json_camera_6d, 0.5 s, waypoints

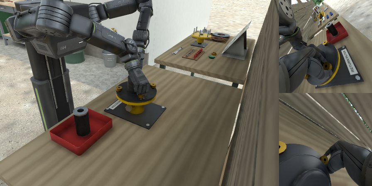R 8 7 837, -4 86 51, 60 43 -67, 13, tips 11 22 104, 13 57 105, 6 37 54, -8 35 49, -18 34 44. L -34 -75 972, -4 86 51, 19 -50 85, 12, tips 13 -24 104, 13 -58 105, 5 -37 54, -8 -34 49, -18 -34 44. Base. Camera 572, 4 -86 -51
{"right": {"position": [0.008, 0.007, 0.837], "rotation": [0.796, -0.283, 0.534, 0.603, 0.428, -0.673], "gripper": 0.013, "thumb": [0.011, 0.022, 0.104], "index": [0.013, 0.057, 0.105], "middle": [0.006, 0.037, 0.054], "ring": [-0.008, 0.035, 0.049], "little": [-0.018, 0.034, 0.044]}, "left": {"position": [-0.034, -0.075, 0.972], "rotation": [-0.982, -0.129, 0.139, 0.186, -0.497, 0.847], "gripper": 0.012, "thumb": [0.013, -0.024, 0.104], "index": [0.013, -0.058, 0.105], "middle": [0.005, -0.037, 0.054], "ring": [-0.008, -0.034, 0.049], "little": [-0.018, -0.034, 0.044]}, "base": [0.000, 0.000, 0.000]}

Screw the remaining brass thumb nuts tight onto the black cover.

{"right": {"position": [0.007, 0.006, 0.837], "rotation": [0.022, -0.514, 0.857, 0.999, 0.050, 0.004], "gripper": 0.019, "thumb": [0.012, 0.018, 0.104], "index": [0.012, 0.061, 0.105], "middle": [0.006, 0.036, 0.054], "ring": [-0.008, 0.035, 0.049], "little": [-0.018, 0.034, 0.044]}, "left": {"position": [-0.035, -0.075, 0.971], "rotation": [-0.756, 0.311, -0.577, -0.654, -0.410, 0.636], "gripper": 0.017, "thumb": [0.012, -0.021, 0.104], "index": [0.013, -0.063, 0.105], "middle": [0.006, -0.037, 0.054], "ring": [-0.008, -0.034, 0.049], "little": [-0.018, -0.033, 0.045]}, "base": [0.000, 0.000, 0.000]}
